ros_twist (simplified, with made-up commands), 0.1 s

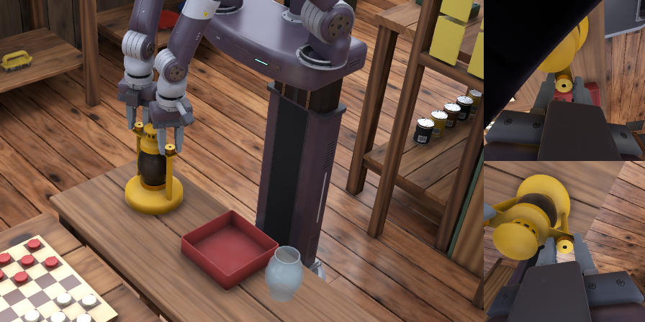R 440 -64 998, 1 0 -100, 49 -87 0, 30. L 442 60 999, 0 0 -100, -91 42 0, 30. Base. Camera 1351 1140 1983, -60 -55 -58, -71 70 8

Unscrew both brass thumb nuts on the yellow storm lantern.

right_twist: {linear: {x: 0.000, y: 0.001, z: 0.000}, angular: {x: -0.05, y: -0.01, z: -1.99}}
right_gripper: {position: 0.030}
left_twist: {linear: {x: -0.005, y: -0.002, z: -0.010}, angular: {x: 0.06, y: -0.01, z: -2.00}}
left_gripper: {position: 0.030}
cmd_vel: {linear: {x: 0.000, y: 0.000}, angular: {z: 0.00}}
